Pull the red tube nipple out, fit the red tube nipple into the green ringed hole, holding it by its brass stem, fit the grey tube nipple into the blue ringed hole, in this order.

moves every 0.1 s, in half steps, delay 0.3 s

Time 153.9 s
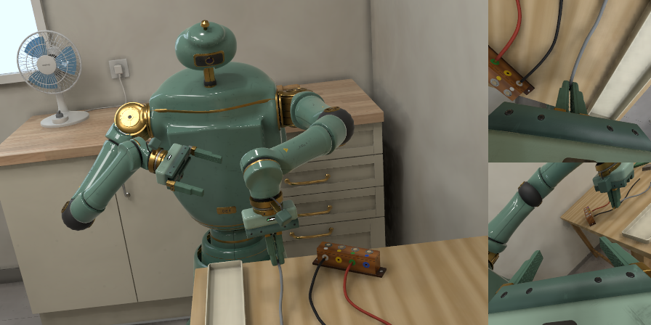C520 R465633590591526469461536415110e362666627 L502662526509600499401508490005e542607583

L578504477496534485500
L578502477498536486500
L576502477498536486500
L576502477496534485500
L572504481496532485500
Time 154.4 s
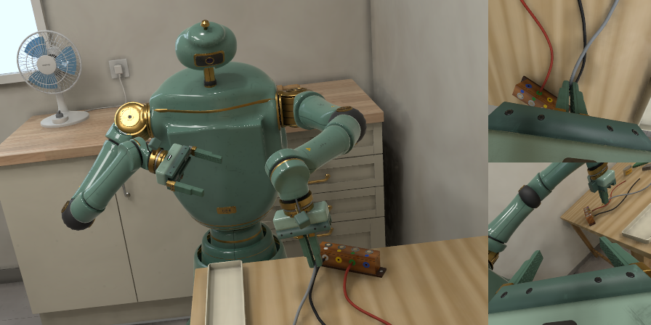C520 R465633590591526469461536415110e362665627 L524662520522597492406523525005e551609586

L558512491498526488500
L540524500499516492500
L525532510
L515534519498502500500
L511522522
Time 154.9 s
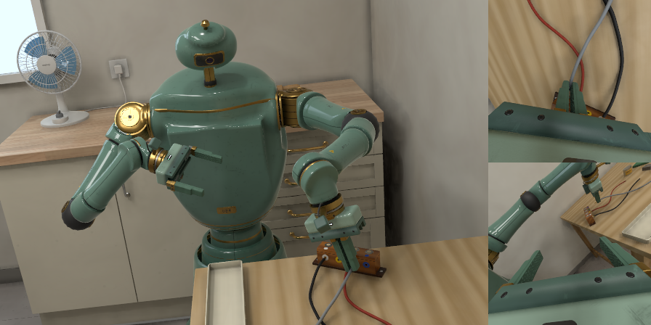C520 R465633590591526469461536415110e362665627 L541665516530594484418534547005e559612589

L511508520500500500500
hold
hold
hold
hold
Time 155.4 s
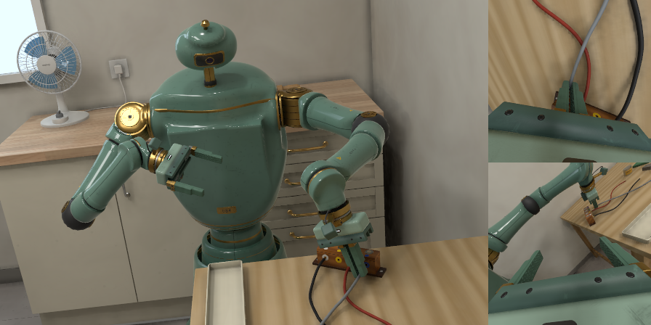C520 R465633590591526469461536415110e362665627 L544670520530594483419534547005e564615591

hold
L503498507
L506498513
L506496513
L505498509
L505498507
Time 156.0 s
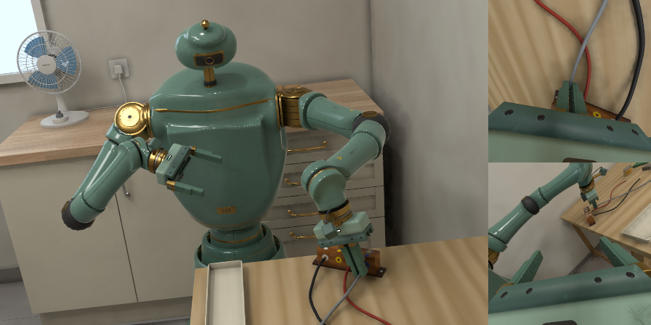C520 R465633590591526469461536415110e362665627 L544670521530594483419534547005e565614592

L505500507
L505498507
L505500507
L507500509
hold
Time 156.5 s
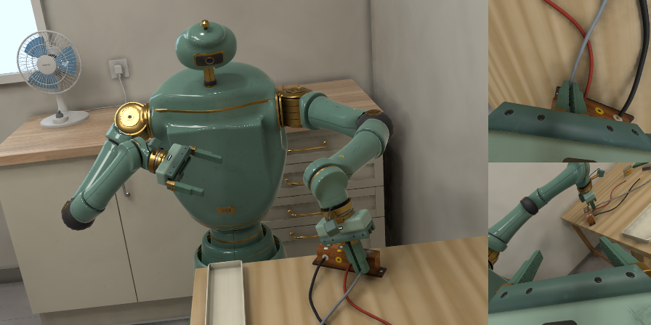C520 R465633590591526469461536415110e362665627 L545670523530594483419534547005e567614593

L505500507
hold
R502500498
R500498502 L502500502
L498500498
L498500498
